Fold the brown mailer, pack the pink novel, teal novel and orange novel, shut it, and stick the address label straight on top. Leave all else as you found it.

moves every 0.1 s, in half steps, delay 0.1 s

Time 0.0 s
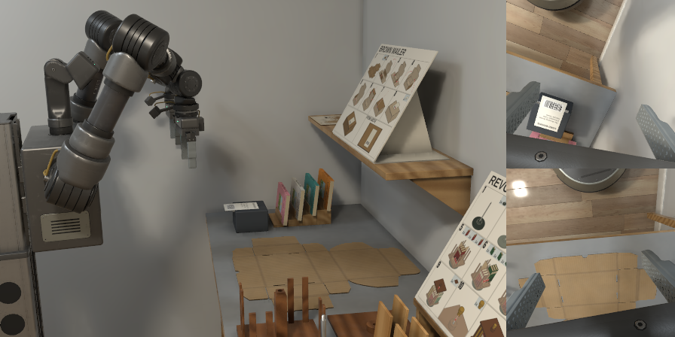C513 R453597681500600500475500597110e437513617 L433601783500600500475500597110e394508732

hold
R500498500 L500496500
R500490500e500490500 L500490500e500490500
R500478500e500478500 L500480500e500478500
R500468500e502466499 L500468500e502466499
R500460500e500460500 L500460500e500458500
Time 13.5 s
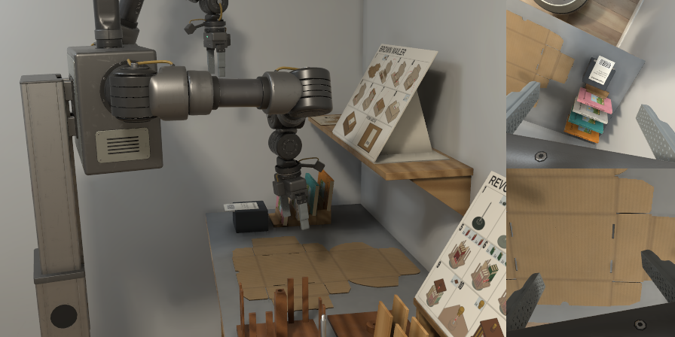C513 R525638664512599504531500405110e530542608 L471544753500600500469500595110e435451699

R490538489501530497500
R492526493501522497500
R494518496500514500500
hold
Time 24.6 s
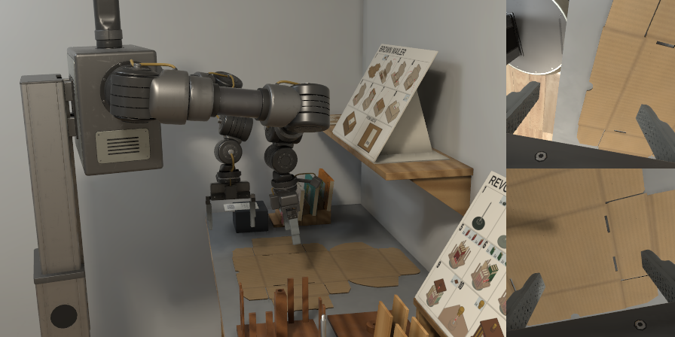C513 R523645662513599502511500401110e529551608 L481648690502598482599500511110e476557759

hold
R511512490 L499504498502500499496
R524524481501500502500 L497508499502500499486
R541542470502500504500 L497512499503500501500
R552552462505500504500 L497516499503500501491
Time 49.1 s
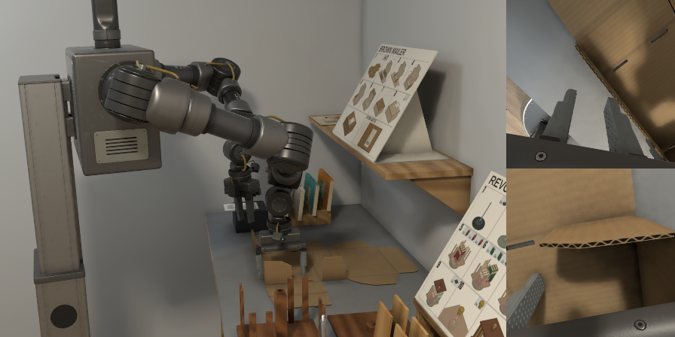C513 R515676666502600500401502489109e520575616 L490651714509600503568496427027e475547762

L490504498504538498492
L490504498504538498500
L490504498504538498492
L490504498502538499500
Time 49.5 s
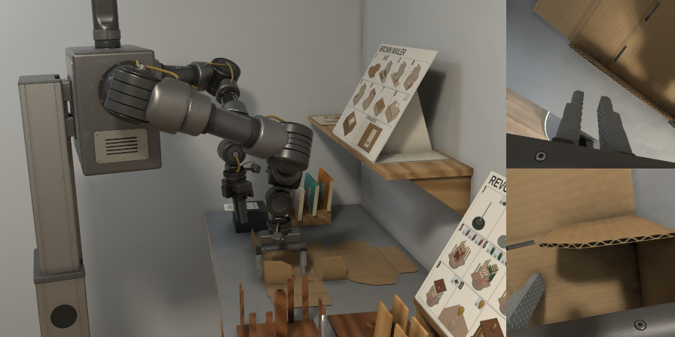C513 R515676666502600500401502489109e520575616 L488651713512599503546497411011e475548762

L492504497504538498490
L490506498504538498500e502496499
L492514497504536498500
L496548497502526499500e489548501
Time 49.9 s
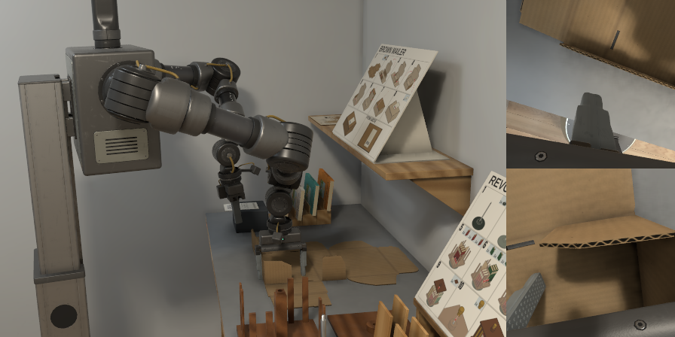C513 R515676666502600500401502489109e520575616 L485652713514599502521499402000e475548762

L500586500503516501500e477592507
L504610503e474602502
L510606506e479580495
L517570520
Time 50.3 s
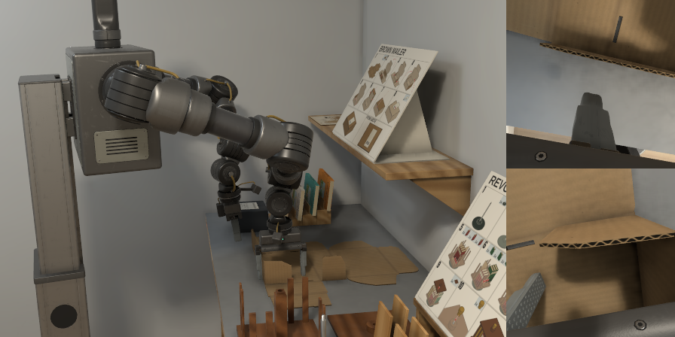C513 R515676666502600500401502489109e520575615 L485671713514599502510500401000e471565762

L525528536
L540506543
L550502540498500501500
L554502526496500505500
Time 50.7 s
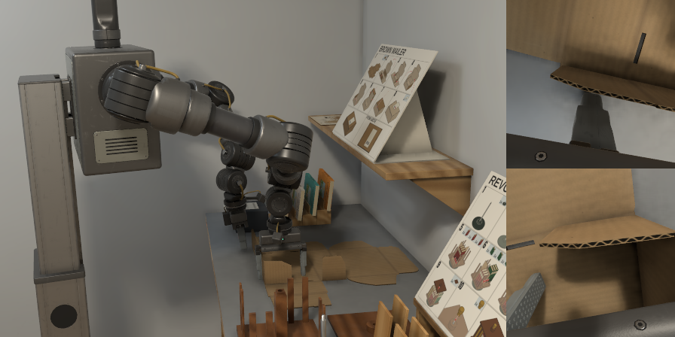C513 R515676666502600500401502489109e520575616 L490675719514599502511500401000e469566764

L555502515494500510500
L556504500494500514500
L557504489494500514500
L553504473494500514500
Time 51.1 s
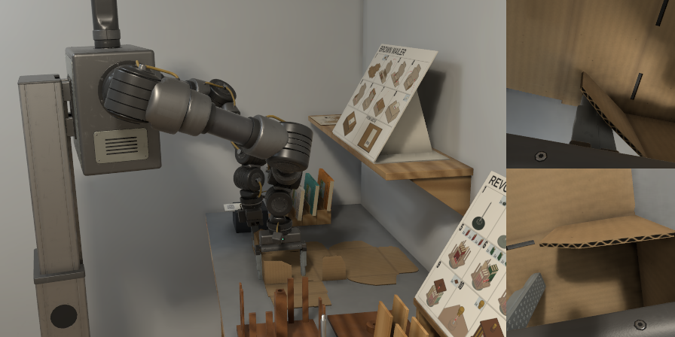C513 R515676666502600500401502489109e520575616 L500675721507600498510497401000e471564763

L547502460494500514500
L534502456496500513500
L525502456496500513500
L513502460495500512500
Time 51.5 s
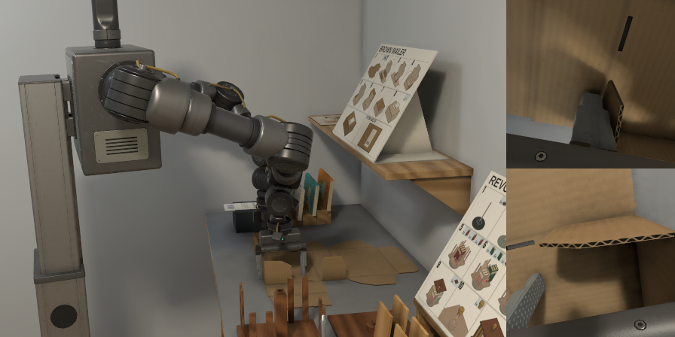C513 R515676666502600500401502489109e520575616 L508675713496600494511494401000e478566750

L505502461495500512500
L495502464497500511500
L492502466496500509500
L486502469496500506500
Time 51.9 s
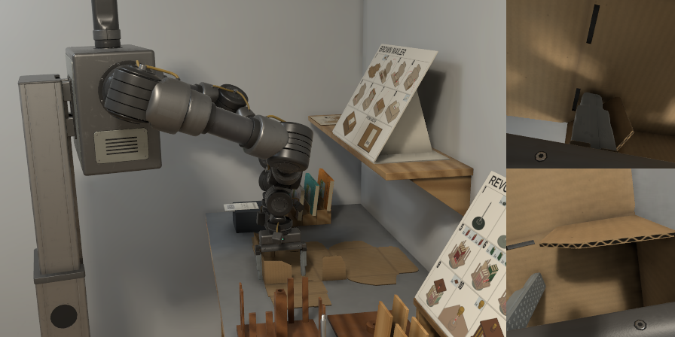C513 R515676666502600500401502489109e520575616 L508675706490599491511492401000e480567745

L482504473e504500491
L483504480
L484502486
L489502492
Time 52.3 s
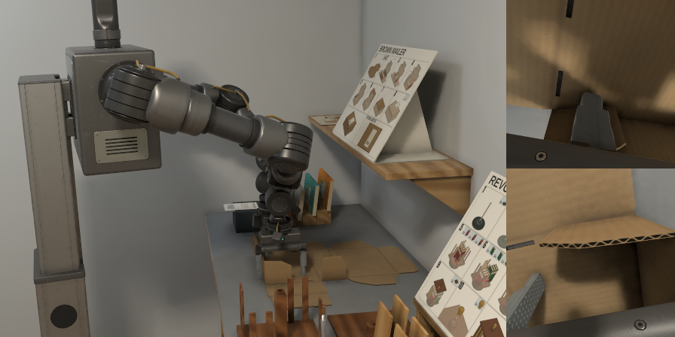C513 R515676666502600500401502489109e520575616 L503675701488599490511491401000e481567744

hold
L520502503495500498500
L542500508492500493510
L568494524491498487508
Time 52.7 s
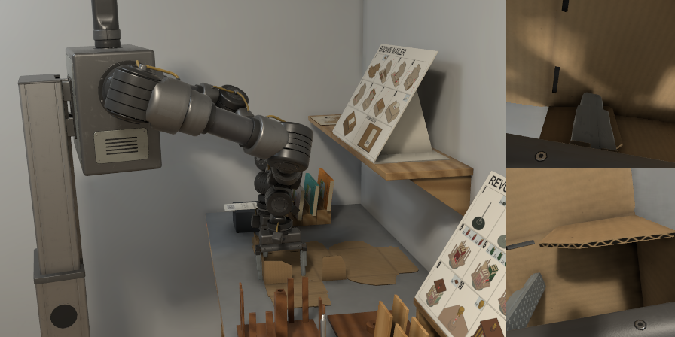C513 R515676666502600500401502489109e520575616 L504675700489599488511489401000e481567744

L583490539494498483520
L584486558499498480500
L576484574506500481524
L569486582509498482500
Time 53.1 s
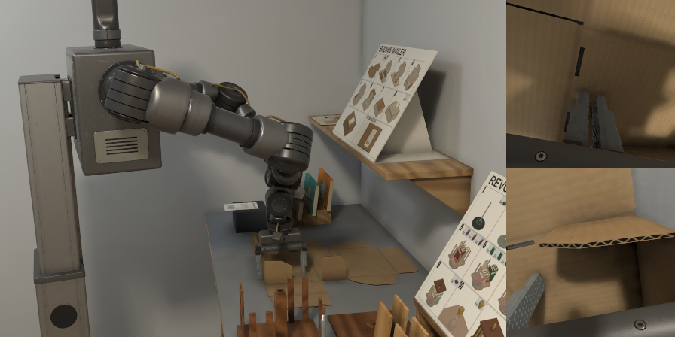C513 R515676666502600500401502489109e520575616 L519672709501599486510486402014e480565747

L570494579506498486518
L571500578504500487500
L573504573504500487500
L560514548
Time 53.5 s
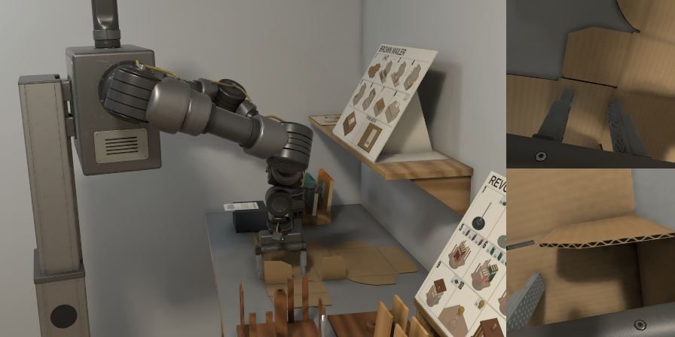C513 R515676666502600500401502489109e520575616 L534670727513599490509489401039e479564749

L548522520502498495500
L529520503
hold
hold
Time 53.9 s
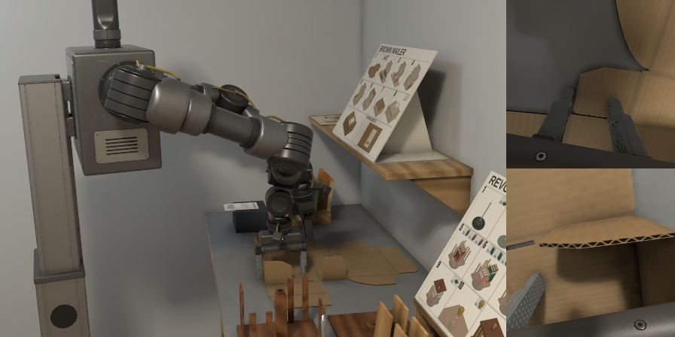C513 R515676666502600500401502489109e520575616 L541673729515598491510490401039e481567744

hold
hold
hold
L504506500
hold
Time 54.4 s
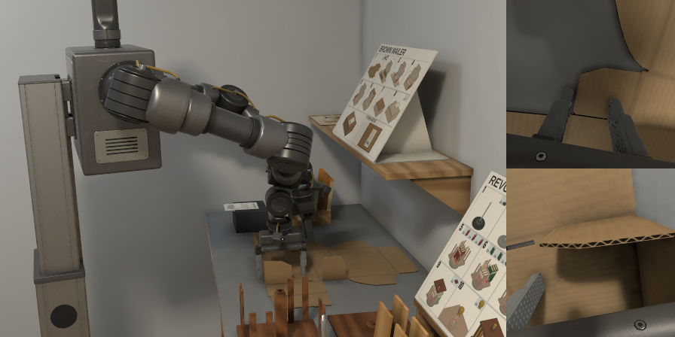C513 R515676666502600500401502489109e520575616 L540673729516598491510490401039e481567744

L504506500
hold
hold
hold
L504512500
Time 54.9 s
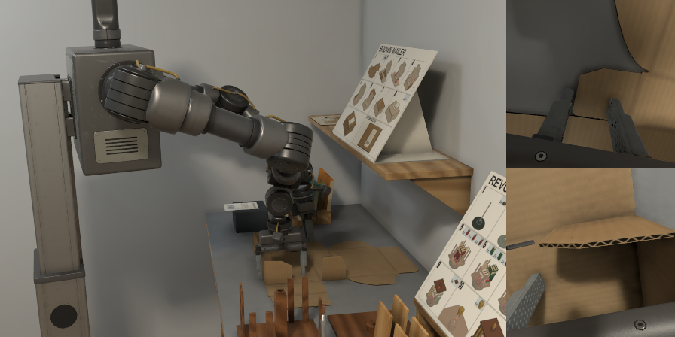C513 R515676666502600500401502489109e520575616 L541673729516598491510490401039e481568743

R496522497 L506518499500502500500
L505520497
L505514497
L504508494
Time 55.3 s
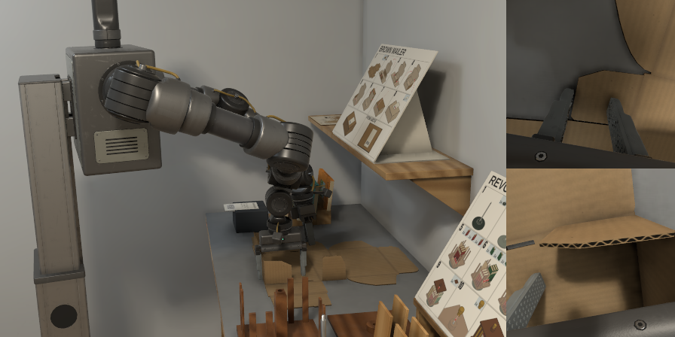C513 R515676666502600500401502489109e520575616 L541676729516598491509490401039e481569742

L504506491
L505506488
hold
L504504491
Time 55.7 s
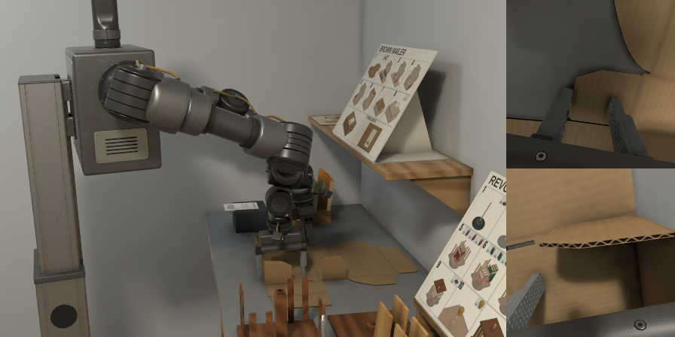C513 R515676666502600500401502489109e520575616 L541676728516598492510491401041e481570740

L504504491
L504500491497500499500
L504496491498500496500
L504492491498500492500
L504488491497500490500
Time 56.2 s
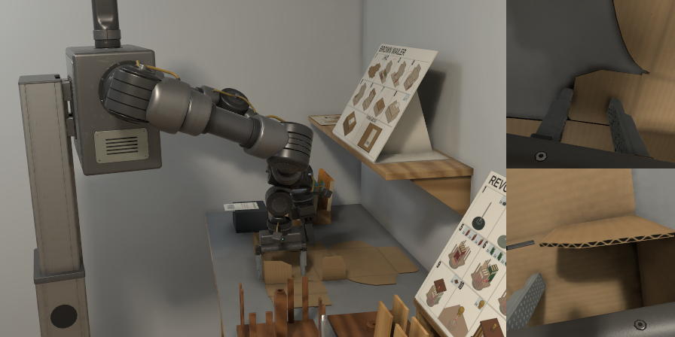C513 R515676666502600500401502489109e520575616 L541675728517598493510491401041e481569742

L505484488496500488500
L505480488494500488500
L506476486491502487500
L504474482489502488500
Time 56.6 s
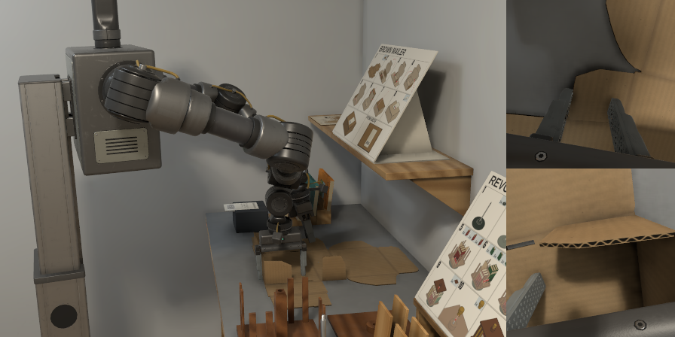C513 R515676666502600500401502489109e520575616 L541671728526596492509489401041e478565752

L505472479488502490500
L505472475487500493500e494480523
L507472470489502497500e497480515
L508474462491502500500e502484504
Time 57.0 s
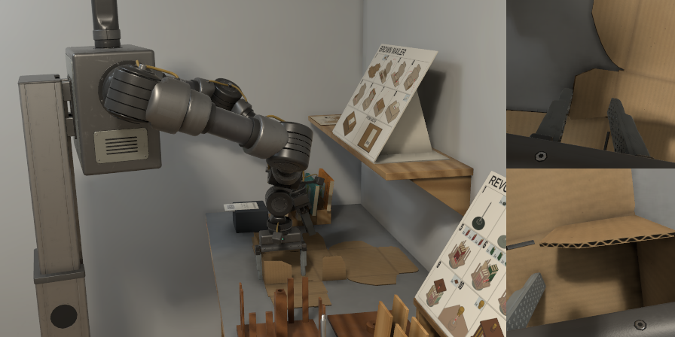C513 R515676666502600500401502489109e520575616 L541666726532594487508484402041e476562757

L509482460e509490491
L509488457496502505500
L509500453495502507500
L511510447494502510500
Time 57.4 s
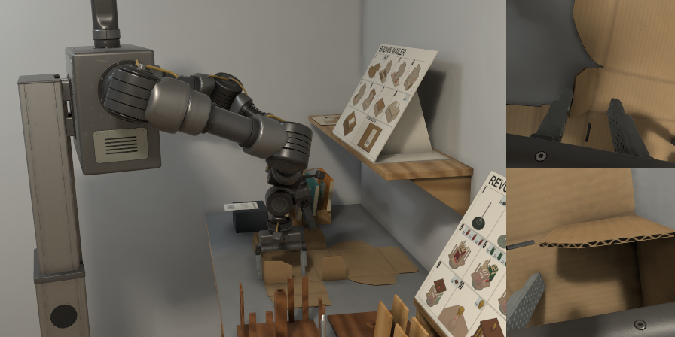C513 R515676666502600500401502489109e519575616 L542660720531594485507482402041e477558756

L512520444494502510500
L512532444494502510500
L514544444495502507500
L514556448495502507500
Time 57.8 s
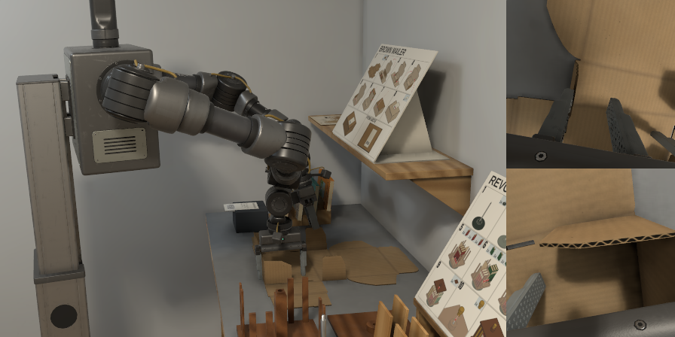C513 R515676666502600500401502489109e519575616 L543657710525595484508481402038e482557748

L514566461496500506504
L515556463
L510540470498500501500
R496522497 L504538478
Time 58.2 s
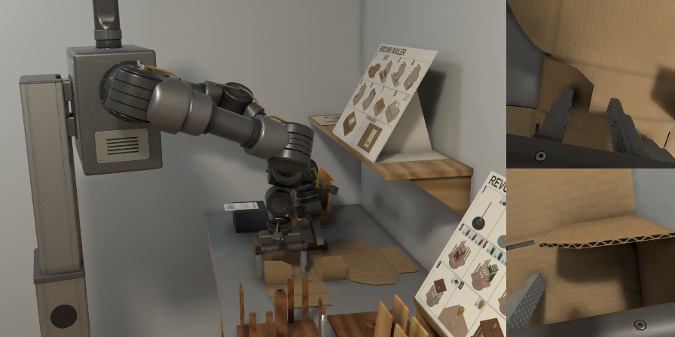C513 R515676666502600500401502489109e520575615 L545667701521596482508480402040e485565736

L505532488
R496522497 L504526495
hold
L503504501
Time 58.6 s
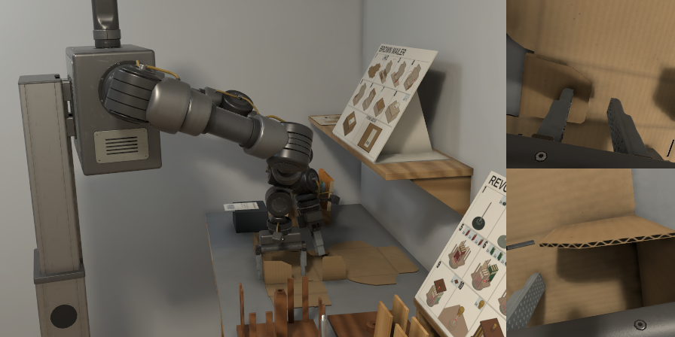C513 R515676666502600500401502489109e519575616 L545673697521596481508479402040e484570730

L503486505505500502500
L503466514512500505492
L507456530515498508500
L508462546517498507482
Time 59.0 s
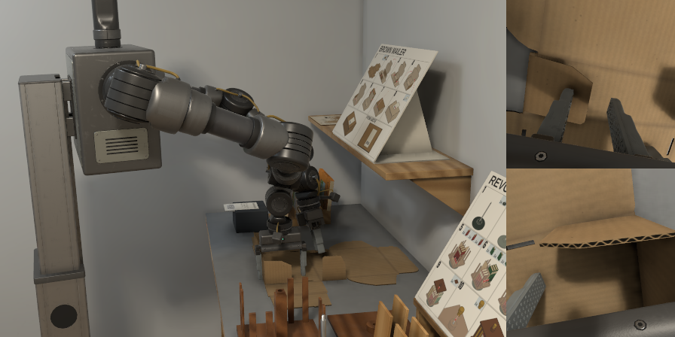C513 R515676666502600500401502489109e519575616 L545668699519597486508485402035e486565731

L509474554517498507500
L511488557515500508492
L518518561513500507500
L520544557510500506500
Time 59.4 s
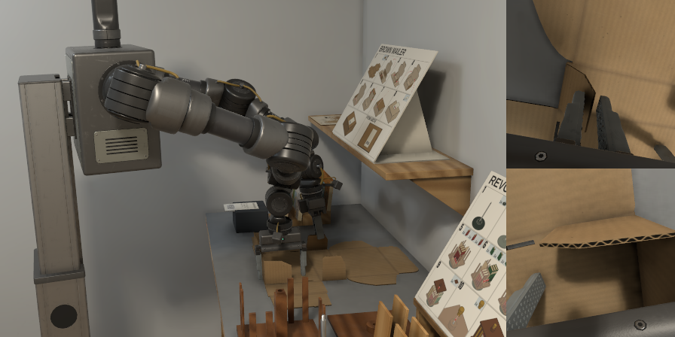C513 R515676666502600500401502489109e519575616 L547663710515599498510496401014e487562728

L515538537
hold
L505504504
hold
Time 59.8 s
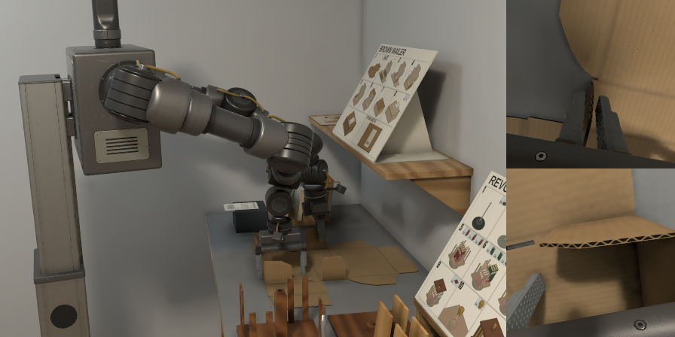C513 R515676666502600500401502489109e519575616 L548668716513599501510499400014e487567722

hold
L503506501501500502500
hold
L504504500500500500494
